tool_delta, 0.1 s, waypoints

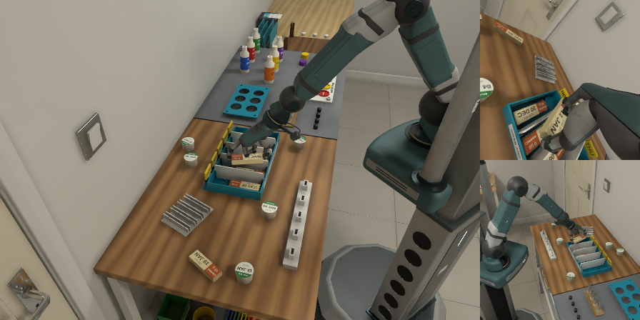R 30 753 881, -1 99 13, -98 1 -18, 57, tips 16 7 124, 21 42 64, 3 117 124. Base. Camera 866, -1 65 76, 100 1 0

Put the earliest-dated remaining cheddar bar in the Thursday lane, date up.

R437483508502502515485t500511500i500499501m501490502
